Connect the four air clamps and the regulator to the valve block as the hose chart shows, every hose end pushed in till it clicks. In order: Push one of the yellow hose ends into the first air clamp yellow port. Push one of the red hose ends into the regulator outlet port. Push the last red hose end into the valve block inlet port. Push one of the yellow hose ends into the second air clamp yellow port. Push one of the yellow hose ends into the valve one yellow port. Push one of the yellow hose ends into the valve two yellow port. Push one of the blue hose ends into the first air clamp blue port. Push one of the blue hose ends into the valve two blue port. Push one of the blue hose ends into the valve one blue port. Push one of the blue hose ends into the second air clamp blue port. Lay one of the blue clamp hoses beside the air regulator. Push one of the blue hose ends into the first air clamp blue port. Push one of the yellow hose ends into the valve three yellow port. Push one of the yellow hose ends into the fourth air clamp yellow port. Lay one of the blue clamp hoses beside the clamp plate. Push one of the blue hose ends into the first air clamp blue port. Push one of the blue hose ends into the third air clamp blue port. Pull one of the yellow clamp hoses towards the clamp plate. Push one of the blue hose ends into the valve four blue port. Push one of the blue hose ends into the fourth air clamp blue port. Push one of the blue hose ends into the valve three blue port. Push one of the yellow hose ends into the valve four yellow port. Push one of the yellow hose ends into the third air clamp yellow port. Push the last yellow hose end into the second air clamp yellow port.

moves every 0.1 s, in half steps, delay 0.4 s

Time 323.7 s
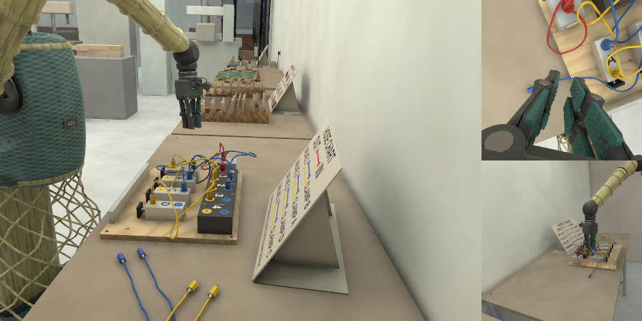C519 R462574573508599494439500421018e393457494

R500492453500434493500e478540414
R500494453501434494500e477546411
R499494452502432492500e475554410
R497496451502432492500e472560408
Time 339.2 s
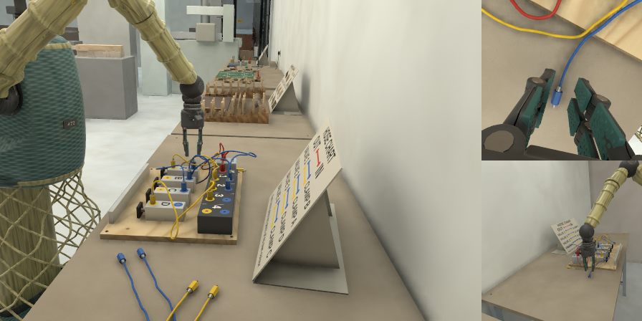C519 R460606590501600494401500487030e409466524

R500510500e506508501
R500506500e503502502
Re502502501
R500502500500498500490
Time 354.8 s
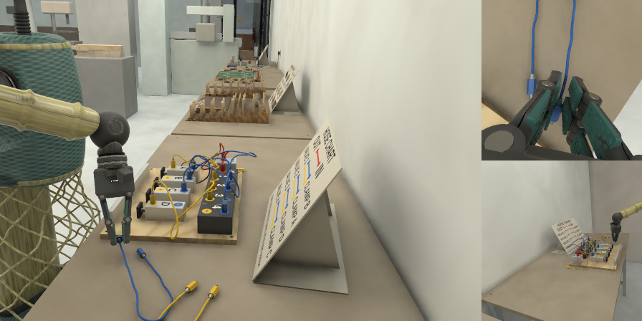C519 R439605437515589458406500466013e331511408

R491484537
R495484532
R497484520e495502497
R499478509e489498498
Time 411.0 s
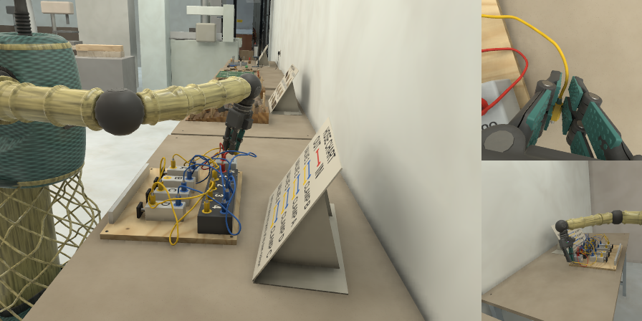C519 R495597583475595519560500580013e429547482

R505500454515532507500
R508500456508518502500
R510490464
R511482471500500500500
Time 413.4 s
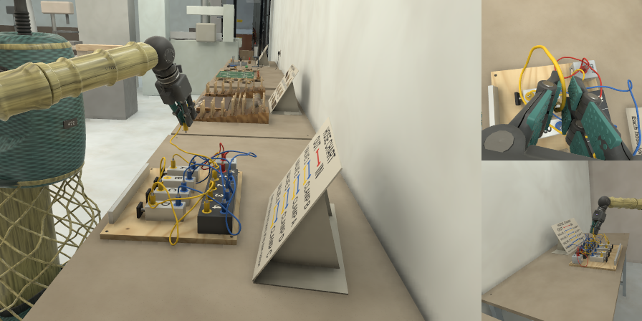C519 R461562537527583549588499453012e370533417

R496562491500512500500
R498560492500512500500
R497552493500510500500
R496542495500506500500
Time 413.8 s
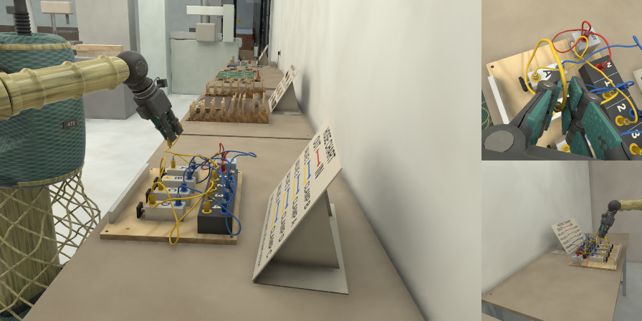C519 R453572528536583543576500435012e357536410

R499526497498504499500
R500512500
hold
R499498502500500500500
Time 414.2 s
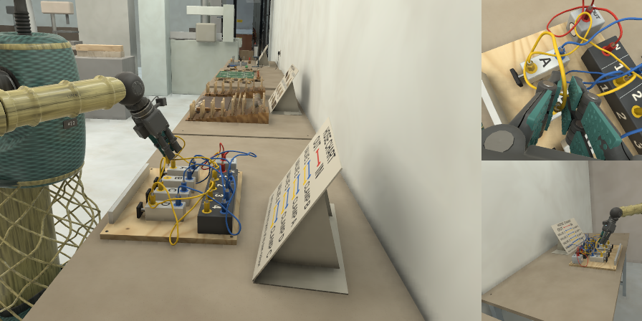C519 R452585526539583540571500429012e354541409

hold
hold
R500500500
R498504499
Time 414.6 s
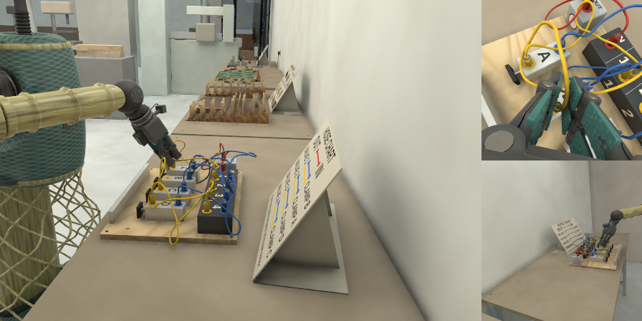C519 R452589525540583538569500428012e354542409

R496510500e497514498
R496516500
R497516501
R499514502
R499514502
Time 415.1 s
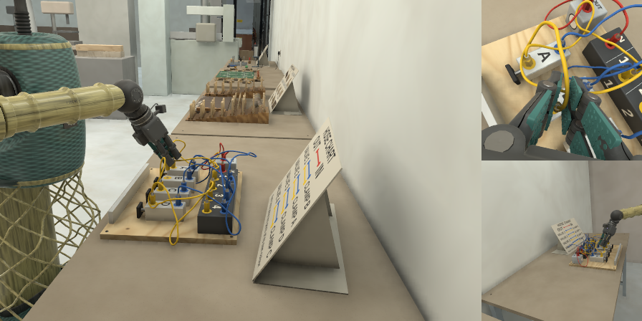C519 R451589525540583539569500428012e354542409

R501516503499500502500
R502518501498500503500
R501522503497500505500
R501524503496500507500
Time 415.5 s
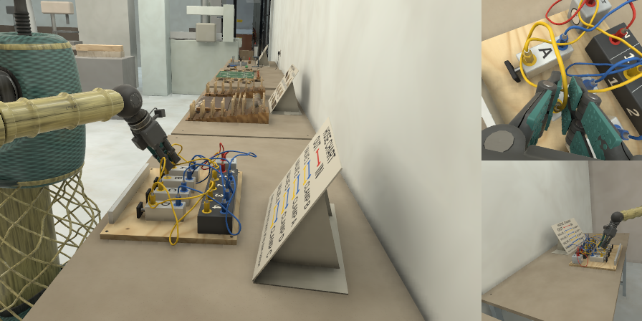C519 R451592525540583539569500428012e353544408

R497524501499500502500
R495518497509500494500
R493512496510500492500
R496506500503500499500
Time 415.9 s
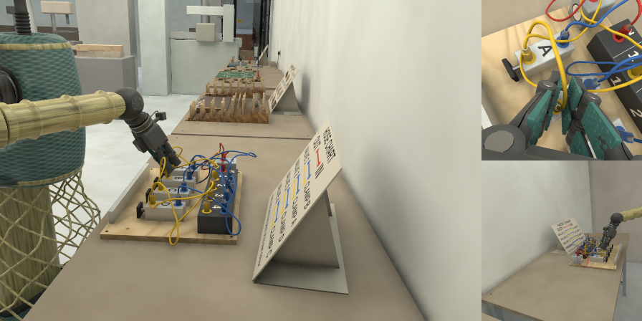C519 R451595525539584538569500428012e354544409

R499500502496500507500
R499496502e511500505
R499494502498500503500e508502502
R497494501
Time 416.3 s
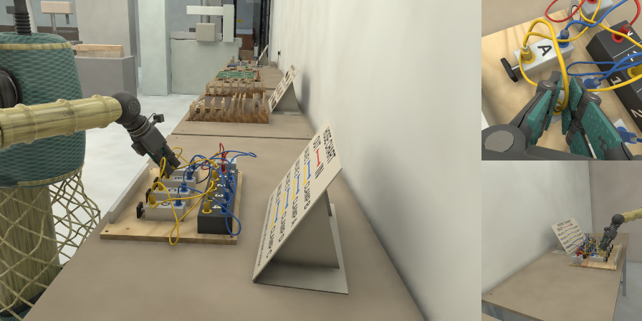C519 R451595525543581541569499428012e351546408

hold
hold
R497494501499500502513
hold
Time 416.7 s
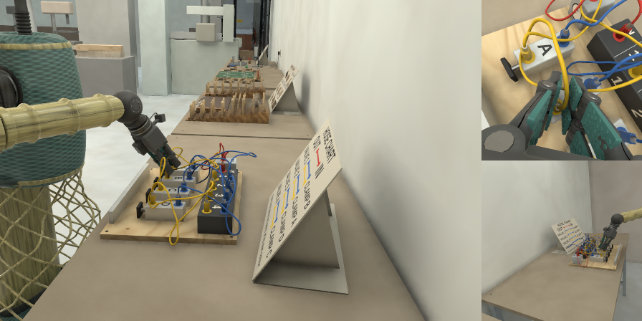C519 R451596525541583539569500428012e353546408

hold
hold
R497496498
R488486493
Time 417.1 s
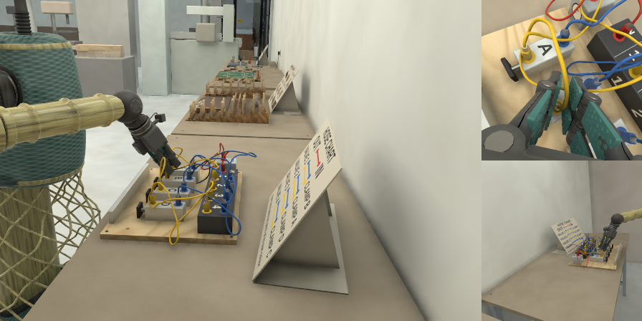C519 R451595525540583539569500428018e353546408

R476476485
R467466477500500500503
R461460472500500500503
R461456472
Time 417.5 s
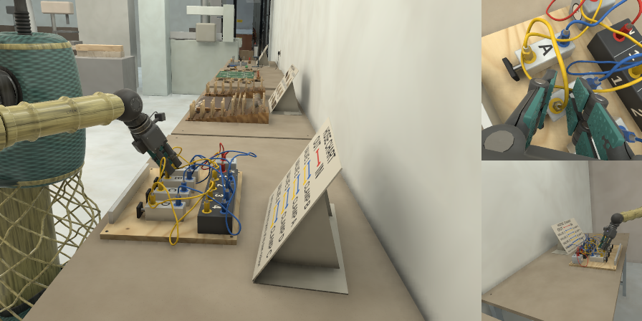C519 R450595525540583539569500428025e353545408

R464450478495500504500e466480494
R470442488490500513500e498466503
R479434496485500517500e525452513
R485430502481500519500e541442518
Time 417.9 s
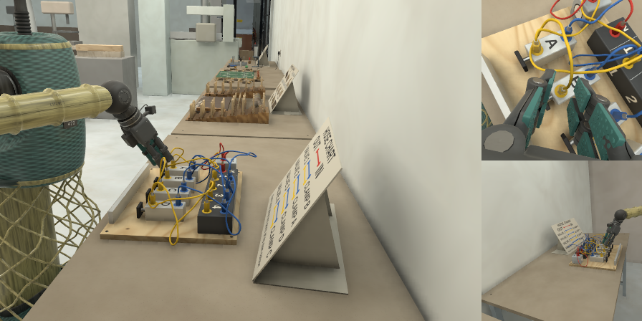C519 R444588520540583539569500428028e344542406

R487436506481500519500e546442521
R490448505485500517500e540452520
R495468504491500511500
R499486502
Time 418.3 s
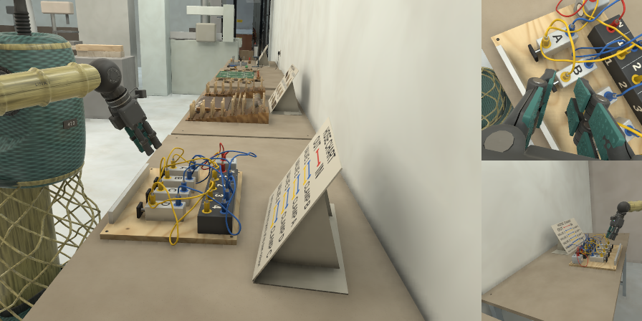C519 R437574517533589532569500428028e343532406

hold
R501500503
hold
R496494502497500501532
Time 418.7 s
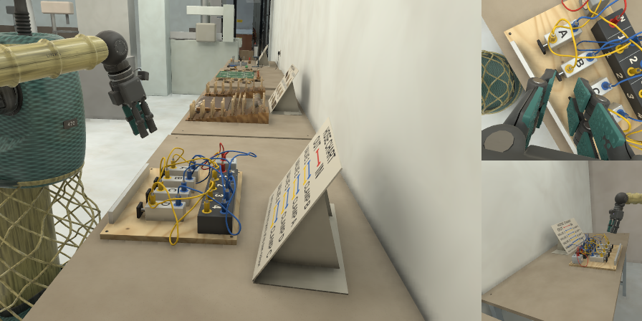C519 R435564517525594524569500428028e348526409

R490484501495500504500
R477464503492500509500
R465442504487500513500e514456516
R455430505482500517500e517448518
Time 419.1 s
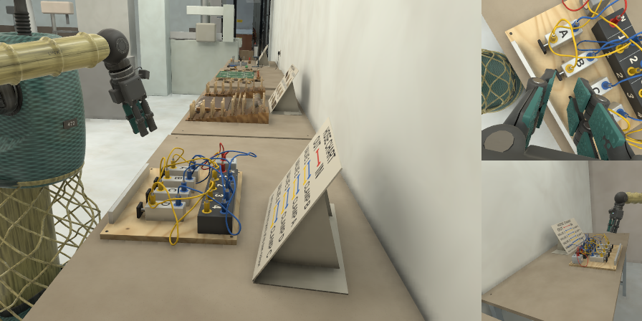C519 R435564518524594524569500428028e348525409

R450426505481500519500e519442523
R459436505485500517500
R472456504490500513500
R483476501493500507500
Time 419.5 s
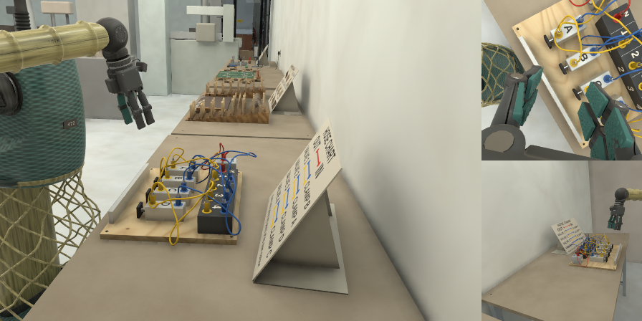C519 R430557518519597518569500428060e350519411

R493490500
hold
R501500503
hold
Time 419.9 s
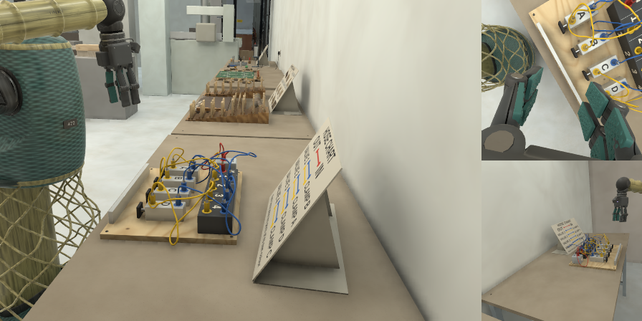C519 R421543519508599507569500428060e352508415

hold
hold
hold
hold
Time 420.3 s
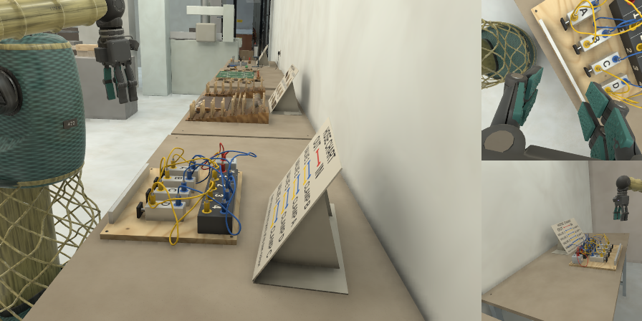C519 R421543519507600506569500428060e353507416

hold
hold
hold
hold
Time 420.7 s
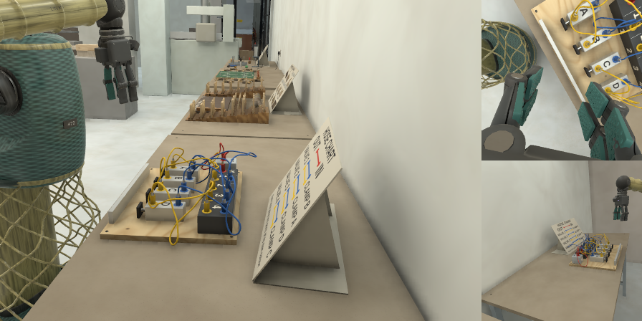C519 R421543519507600506569500428060e353507416

hold
hold
hold
hold
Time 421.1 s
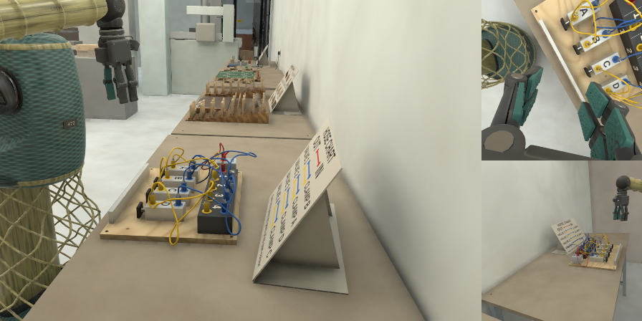C519 R421543519507600506569500428060e353507416

done
